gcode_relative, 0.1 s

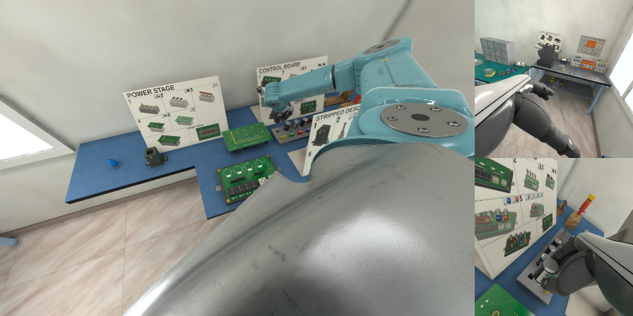R 373 -599 921, 18 -7 -98, -33 -94 0, 19, tips 15 28 124, 21 66 126, 4 60 123. L 420 297 1185, 76 11 -64, 14 -99 0, 96, tips 15 12 123, 21 -106 124, 4 -106 125. Base. Head -44 56. Camera 90 -49 1448, 40 -38 -83, -69 -72 0

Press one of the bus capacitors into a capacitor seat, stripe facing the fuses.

T1 G91 G1 X-0.3 Y-11.7 Z-14.5 A0.2 B-0.1 C-3.8 S3.4
T1 M100 (thumb) 0.7 1.2 0.0
T1 M100 (index) 0.0 -1.1 -0.1
